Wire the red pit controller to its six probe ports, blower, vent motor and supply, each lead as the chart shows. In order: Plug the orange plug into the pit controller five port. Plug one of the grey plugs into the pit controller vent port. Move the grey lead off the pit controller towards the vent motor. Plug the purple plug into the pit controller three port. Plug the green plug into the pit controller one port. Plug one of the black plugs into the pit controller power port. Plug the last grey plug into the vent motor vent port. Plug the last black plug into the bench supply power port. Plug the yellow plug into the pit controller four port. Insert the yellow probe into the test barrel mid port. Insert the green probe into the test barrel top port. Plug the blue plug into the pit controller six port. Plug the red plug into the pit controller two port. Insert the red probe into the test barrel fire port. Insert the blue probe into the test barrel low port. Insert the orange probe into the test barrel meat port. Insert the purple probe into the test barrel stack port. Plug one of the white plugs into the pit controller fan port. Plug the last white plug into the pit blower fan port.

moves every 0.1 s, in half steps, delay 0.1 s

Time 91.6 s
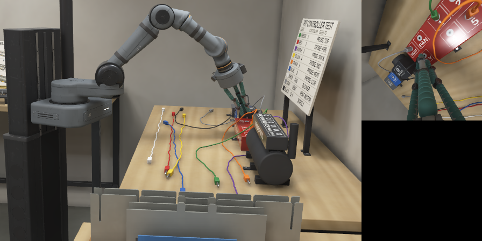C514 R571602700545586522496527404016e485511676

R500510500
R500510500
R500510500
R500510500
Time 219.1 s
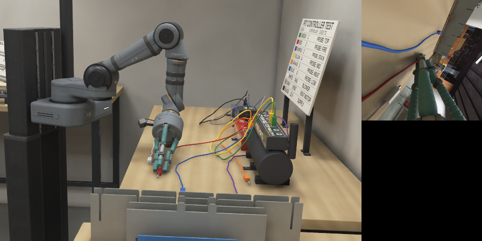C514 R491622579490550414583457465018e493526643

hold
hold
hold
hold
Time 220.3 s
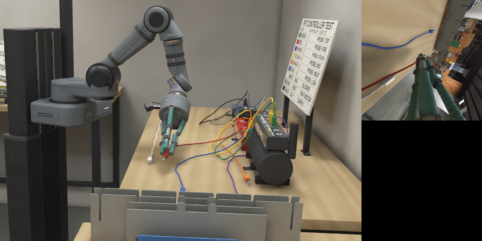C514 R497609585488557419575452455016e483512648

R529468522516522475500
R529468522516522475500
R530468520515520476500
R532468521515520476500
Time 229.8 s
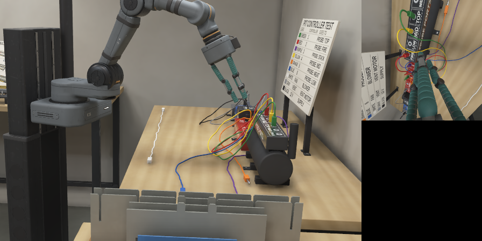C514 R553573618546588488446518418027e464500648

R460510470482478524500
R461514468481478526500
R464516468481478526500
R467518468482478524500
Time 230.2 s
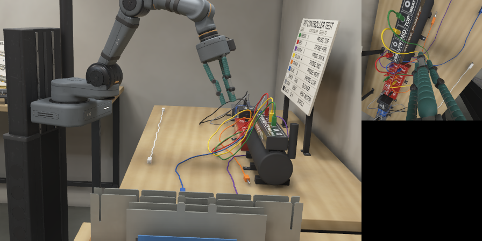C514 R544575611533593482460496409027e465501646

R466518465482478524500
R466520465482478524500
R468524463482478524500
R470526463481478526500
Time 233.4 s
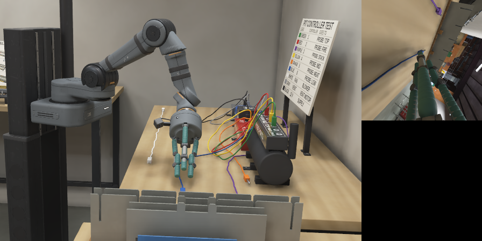C514 R509616554498554416585457471027e486524627

R498502476500498500500
R496504465502496501500
R496504459502496501500
R497512460500496500500
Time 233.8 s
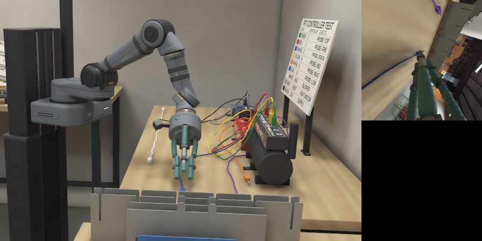C514 R509617549499554416586457472027e485524624

R498520466500496500500
R500522477502496501500
R500518490
R500512497
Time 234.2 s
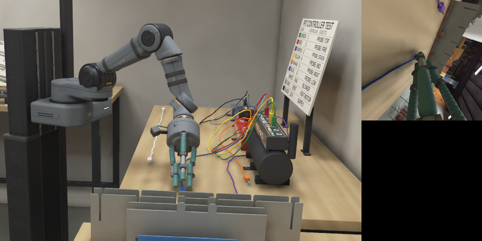C514 R508621542501555416587458474027e483528618

R502506501
hold
hold
R500500500500500500472
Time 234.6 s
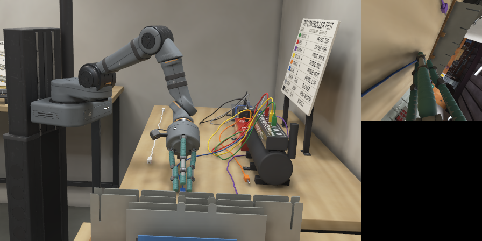C514 R508622541501555416587458474027e484529617

hold
hold
hold
hold
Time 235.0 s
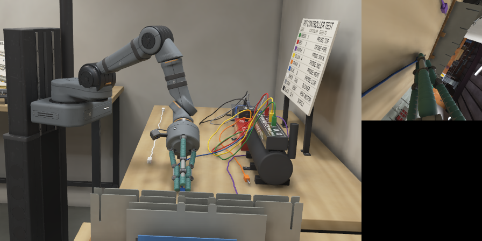C514 R508622541501555416587458474017e484529617

hold
hold
hold
hold
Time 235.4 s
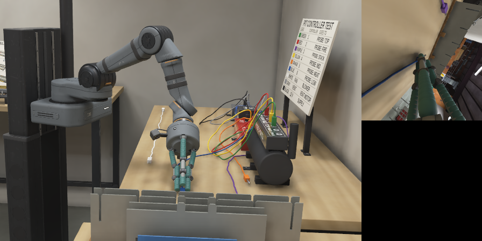C514 R508622541501555416587458474016e484529617

hold
R501482508
R504462521501502498500
R510446533505506494500
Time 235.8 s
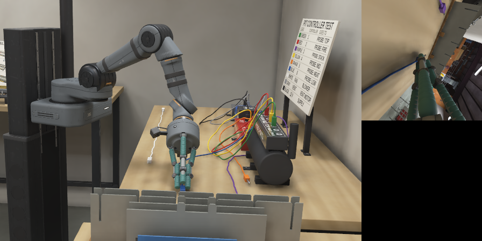C514 R509620543501555416587458474016e483528618

R513442540511512488500
R514446538518518483500
R514452535520522480500
R515460534521522478500
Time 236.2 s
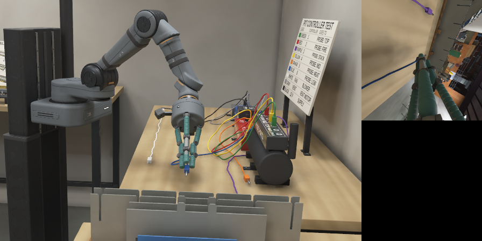C514 R511607551499563422579453461016e479517626

R515464534521520478500
R514466531521520478500
R513466532521522478500
R515466534523522480500
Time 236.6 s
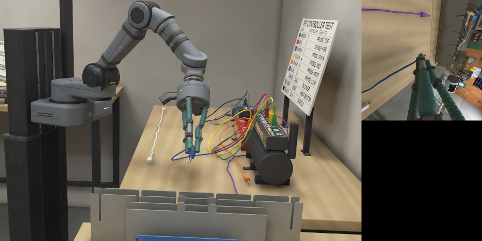C514 R515599558499575434563449441016e474510630

R516466535524520478500
R516466535522520477500
R518466536521520478500
R518466536521520478500
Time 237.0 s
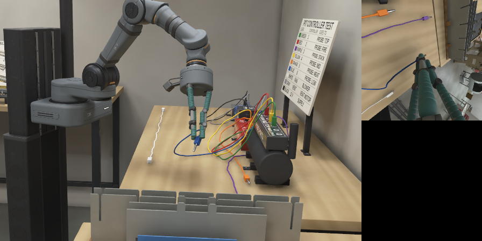C514 R518591566503585448544452424016e469506632

R518468536521520478500
R518468536523522480500
R520468537523522480500
R522470537524520478500
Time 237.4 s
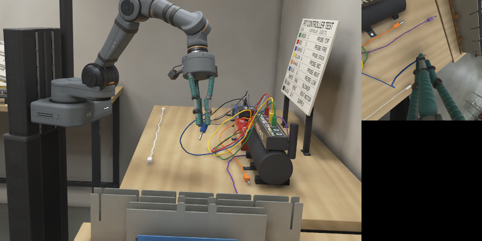C514 R523583576510593464521462410016e465504633

R521470536521520478500
R522470534521520478500
R524472535523520480500
R526474535523522480500
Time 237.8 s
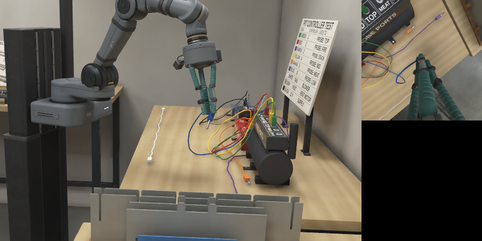C514 R527577583520595475503474403016e463503632

R525474534523522480500
R526476535523520480500
R529478532523520480500
R532480531521522478500
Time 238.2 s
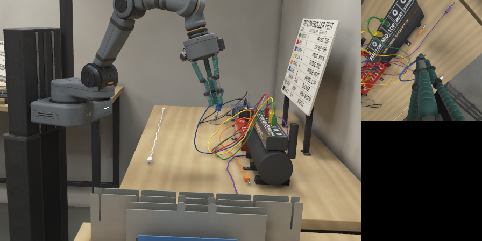C514 R533571591531594488484493401016e461502632

R532482531521522478500
R535482534523520480500
R538484533523520480500
R552486537521520478500
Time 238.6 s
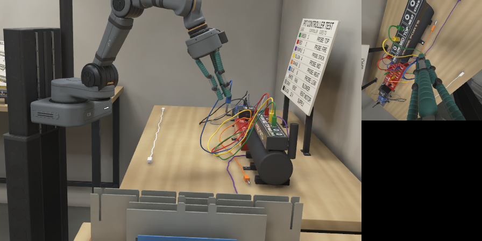C514 R541567598544590498469513406016e459501633

R568488543520518480500
R584496545512512487500
R592504541505506494500
R587514530
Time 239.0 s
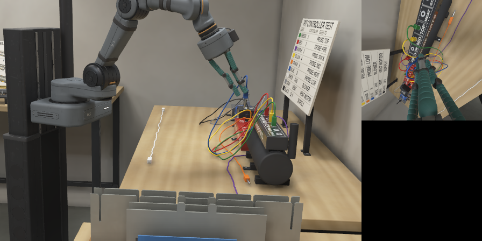C514 R556566608554584503460528413016e464503635

R573520520
R556520512500500497500
R542518504
R527514500
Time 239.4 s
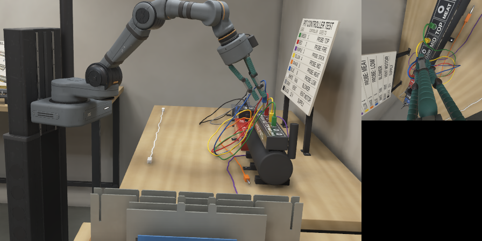C514 R571570612554584503460529413016e477510636

R518510499
hold
hold
hold
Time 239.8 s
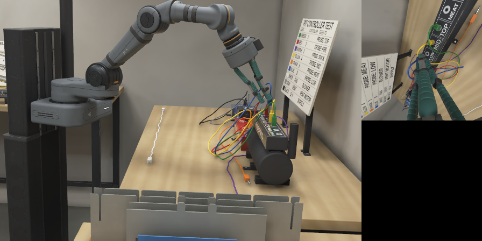C514 R574572612555584503460529413016e480514635

hold
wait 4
R501502498
R504506498
R503508500
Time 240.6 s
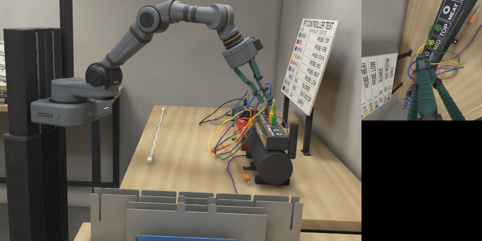C514 R574572612555584503460529413016e480514635

R500510500
R500510500
R500510500
R500510500
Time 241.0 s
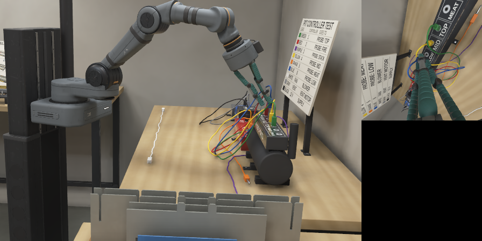C514 R575574612555584503460529413016e481514635

R500510500
R500510500
R500510500
R500510500
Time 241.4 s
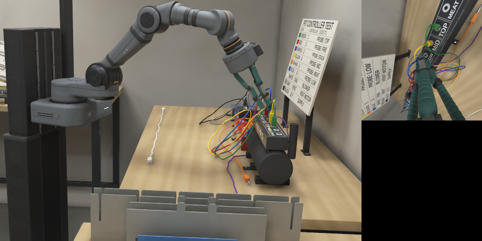C514 R575576612555584503460529413016e481514635

R500512500
R500510500
R500510500
R500514500
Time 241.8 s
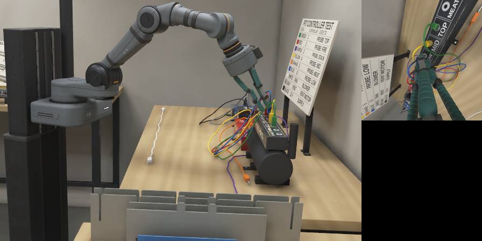C514 R575578612555584503460529413016e481514635

R501518498
R501518498
R501518498
R500518500
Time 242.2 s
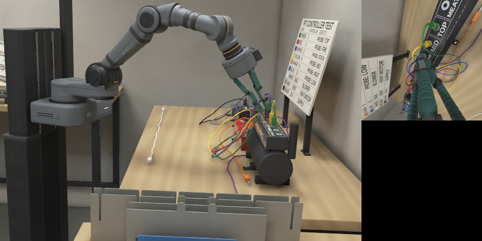C514 R574580612555583503460529413016e481514635

R500522500
R501526498
R501528498
R501532498
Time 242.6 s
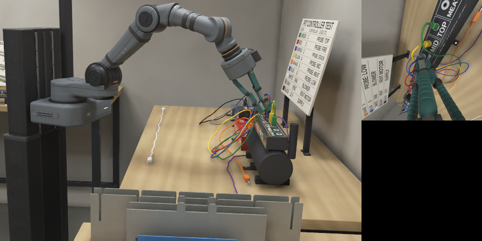C514 R574581612556583503461530413016e480513635

R500536500
R500534500
R500534500
R500536500
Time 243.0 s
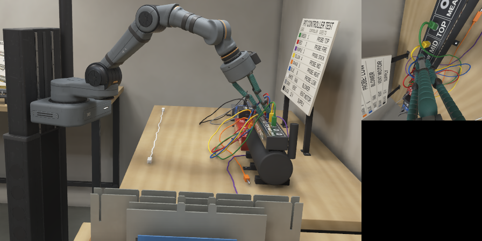C514 R574583612557582502461530413016e480513635

R498536499
R498540499
R507506498500500500500
hold
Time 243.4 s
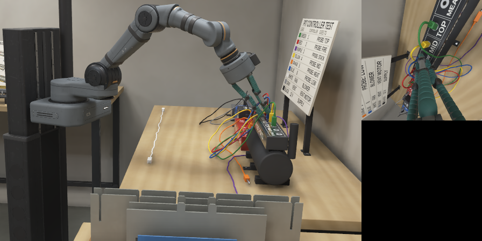C514 R574583612558581502461530413016e480513635

hold
R504506498
hold
hold
R503502500
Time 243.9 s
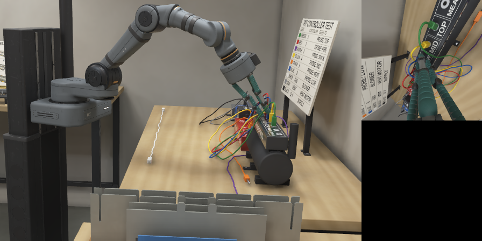C514 R575583612558582502461530413016e479513635

hold
hold
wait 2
R500500500
hold
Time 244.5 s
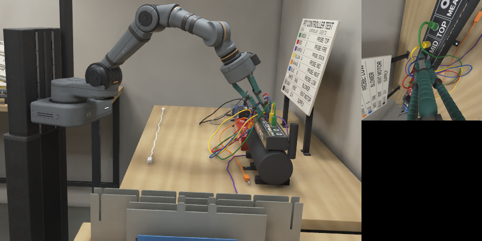C514 R575583612558582502461530413016e479513635

hold
hold
R501502498500500500511
hold
hold
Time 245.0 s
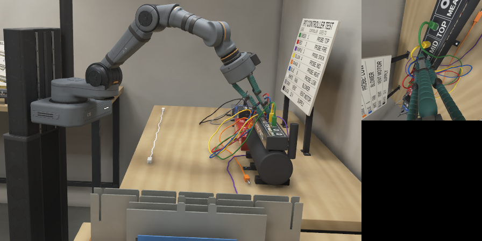C514 R575583612558582502461530413020e479513635

hold
R497496500
R487484498
R472470494
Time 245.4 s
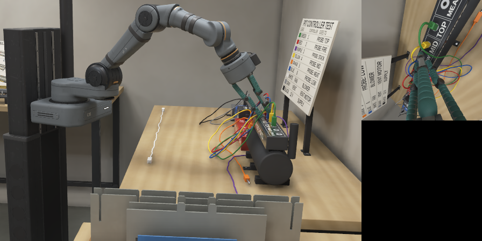C514 R574583612558582502461530413027e479512635

R454456488
R442452481498496503500
R435460476488488509500
R438474479481480516500
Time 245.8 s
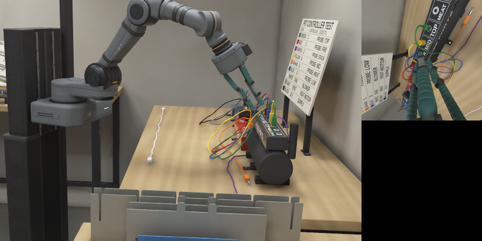C514 R565574609557582502462529412027e471507635

R450486483477478518500
R459494484477478518500
R464498488477476518500
R467500488477476518500
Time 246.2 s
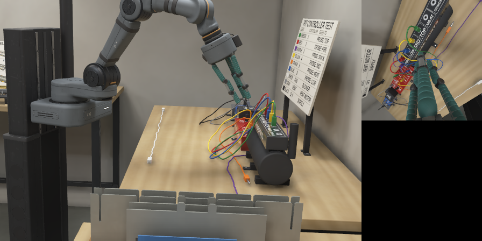C514 R554570604548587496474510404027e466504636

R470500487475478516500
R471502488475478516500
R470504490477478518500
R471504488477478518500
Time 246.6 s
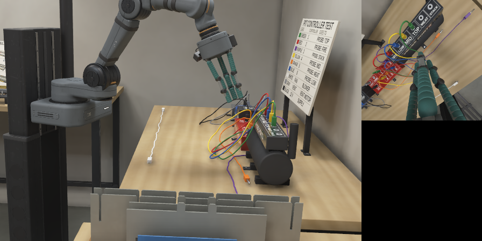C514 R547570602539591487492490401027e465503638

R473504490475478516500
R473506490475478516500
R474508491477480518500
R477510488477480518500
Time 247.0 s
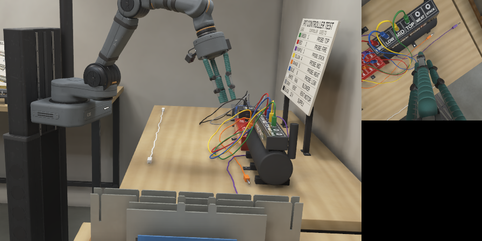C514 R540571599531592476511471405027e463501641

R480512487475478516500
R480512490475478516500
R482510491477478518500
R484512491477478518500
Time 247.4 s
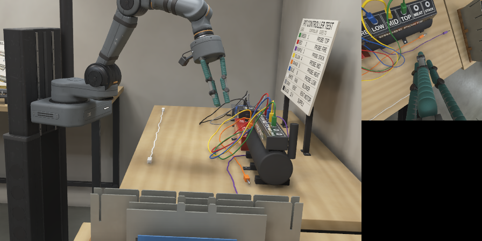C514 R536574596525590463531457415027e462500645

R487514488477478518500
R490516490478478516500
R492516491478478516500
R493516490477478518500
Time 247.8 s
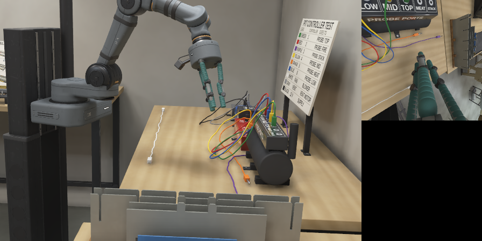C514 R533577594522585452551448431027e462499647

R497516488477478518500
R500518490478478516500
R502520491478478516500
R504520488476478515500
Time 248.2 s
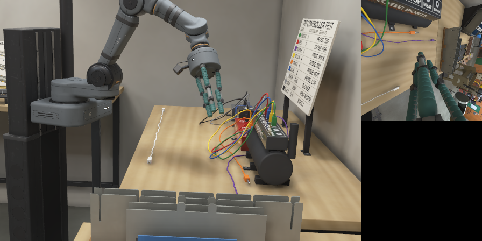C514 R532580591521578441568445451027e464500650

R507520488475478516500
R510522490477478518500
R513522490478476516500
R514522488478476516500
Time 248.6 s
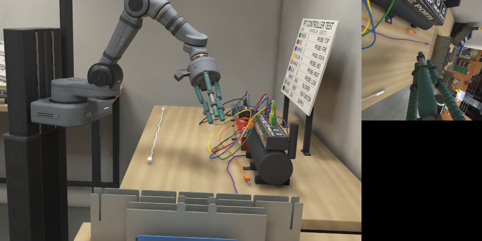C514 R533585589523569432581448474027e468501651

R515524486478478516500
R520526487476478515500
R524530485475476516500
R529538484478476516500
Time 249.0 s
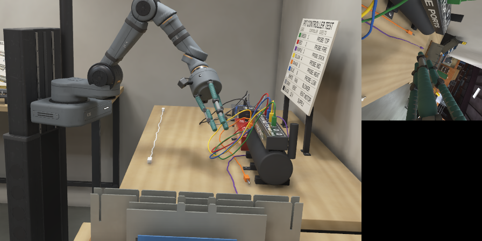C514 R537591586528560425590456498027e475505650

R540552480479478514500
R547562478482482511500
R544566478488490506500
R535560484
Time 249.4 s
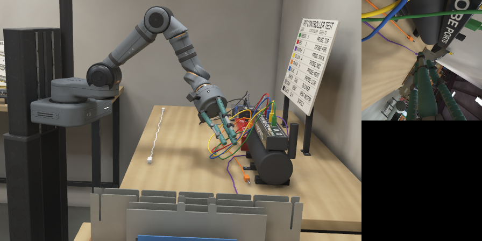C514 R545602582534551421593467519027e487516647

R522548487
R513536490
R506526495
R504516498
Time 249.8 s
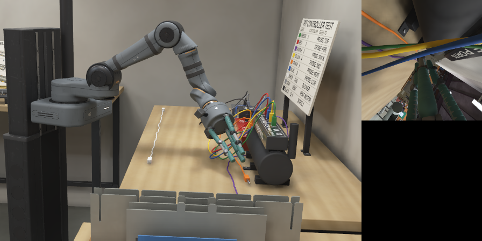C514 R551613579535549420593468521027e495526644

R500508500
hold
R500500500
hold
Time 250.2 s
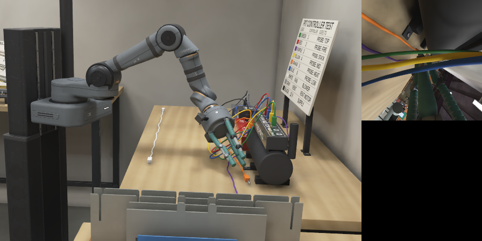C514 R551615579535549420592468521027e496528643

hold
R504502498
R505506496502500501500
R505506496
R505506496
